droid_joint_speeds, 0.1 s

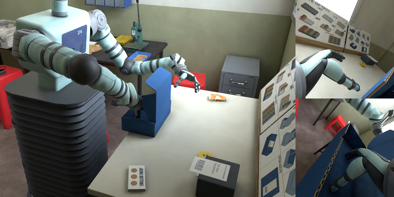R joints 93 43 -111 109 39 -24 53, 437 -19 791, 17 -1 -99, 23 97 3, 81, tips 11 -12 102, 19 91 103, 2 89 104. L joints 28 21 4 90 95 -68 42, 570 154 903, 0 -94 -34, -100 0 0, 81, tips 13 8 104, 17 -86 105, 4 -87 105. Torso joints 221. Base. Camera 802 -1000 1462, -30 83 -47, 94 35 2

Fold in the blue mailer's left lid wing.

[0.00, 0.00, 0.00, 0.00, 0.00, 0.00, 0.00, 0.00, 0.000, 0.000, 0.000, 0.000, 0.000, 0.000, 0.000, 0.000, 0.000, -0.35, 0.01, -0.04, 0.47, -0.07, 0.04, 0.15, 0.30, -0.010, -0.058, -0.006, -0.001, 0.051, -0.006, 0.000, 0.032, -0.003, 0.000, 0.000, 0.000, 0.00]
